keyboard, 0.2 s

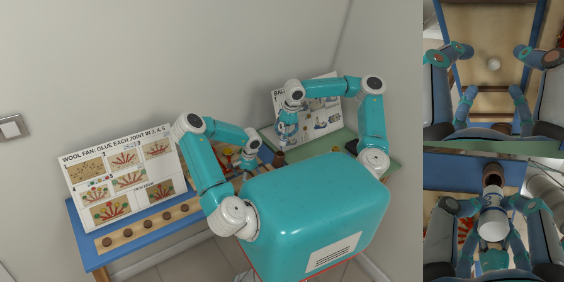R 333 849 1044, 0 100 0, -17 0 -98, 26, tips 0 -20 123, 20 0 123, 0 20 123, -20 0 123. L 170 997 927, 0 100 0, -97 0 26, 63, tips 0 38 123, 38 0 123, 0 -38 123, -38 0 123. Base. Camera 1834, 2 65 76, 100 -2 0

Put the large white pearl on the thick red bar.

R> d1 f1 x15 L> f6 w1 x17 thumb 0 -11 0 index -12 0 0 middle 0 12 0 ring 12 0 0
